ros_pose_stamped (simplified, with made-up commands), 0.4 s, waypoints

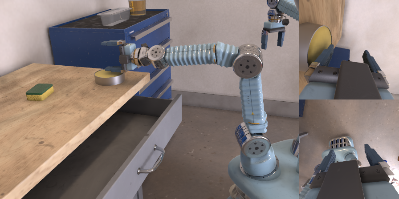R 424 -202 19, 0 0 -100, 0 -100 0, 94. L 411 670 104, 71 71 -4, 2 3 100, 94. Camera -764 963 435, 85 -34 -41, -39 -92 -5
right_pose: {position: {x: 0.4241, y: -0.2021, z: 0.0188}, orientation: {x: 1.000, y: 0.000, z: -0.001, w: 0.001}}
right_gripper: {position: 0.0940}
left_pose: {position: {x: 0.4106, y: 0.6700, z: 0.1038}, orientation: {x: 0.274, y: 0.666, z: 0.641, w: 0.266}}
left_gripper: {position: 0.0940}

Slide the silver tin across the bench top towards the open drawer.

right_pose: {position: {x: 0.4240, y: -0.2024, z: 0.0187}, orientation: {x: 1.000, y: 0.000, z: -0.001, w: 0.000}}
left_pose: {position: {x: 0.3929, y: 0.6714, z: 0.0908}, orientation: {x: 0.275, y: 0.666, z: 0.641, w: 0.265}}
